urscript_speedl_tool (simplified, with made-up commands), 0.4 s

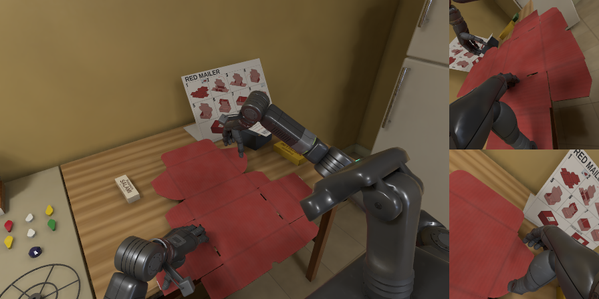R 23 558 811, 1 100 -5, -50 5 87, 80, tips 15 -2 124, 21 93 126, 4 93 125, -12 93 121, -28 96 106. L -109 651 421, -5 98 17, -57 11 -81, 96, tips 15 32 111, 21 -122 114, 4 -122 114, -13 -123 111, -28 -118 91. Base. Camera 1496, -1 57 82, 100 2 0

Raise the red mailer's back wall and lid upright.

right: speedl(in_tool([0.003, 0.067, 0.078, 0.30, 0.01, 0.23]), a=5)
right: rq_move(55)
right: set_thumb([0.000, 0.009, 0.002])
right: set_index([0.000, -0.003, 0.000])
right: set_middle([0.000, -0.003, 0.000])
right: set_ring([0.000, 0.000, 0.000])
right: set_little([0.000, -0.006, 0.003])
left: speedl(in_tool([0.003, 0.001, 0.015, -0.01, -0.01, -0.03]), a=5)
left: rq_move(0)
left: set_thumb([0.000, 0.000, 0.000])
left: set_index([0.000, 0.000, 0.000])
left: set_middle([0.000, -0.002, 0.000])
left: set_ring([0.000, 0.000, 0.000])
left: set_little([0.000, 0.000, 0.000])
set_base([0.000, 0.000, 0.000])
